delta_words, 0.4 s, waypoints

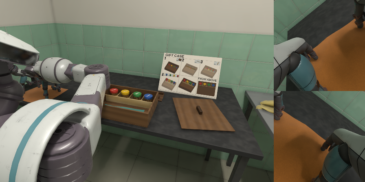R -574 535 1054, 0 100 0, 29 0 96, 69, tips 21 -3 153, 22 119 155, 9 54 93. L -766 536 1123, 0 100 0, -41 0 -91, 70, tips 21 4 153, 22 -119 154, 9 -54 93. Base. Camera 1334, 1 43 90, 100 -3 0

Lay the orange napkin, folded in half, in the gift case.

R down 1 tipaway 0 close 9t500505500i499492500m500500499 L down 1 tipaway 0 close 14t500490500i500510500m500500500
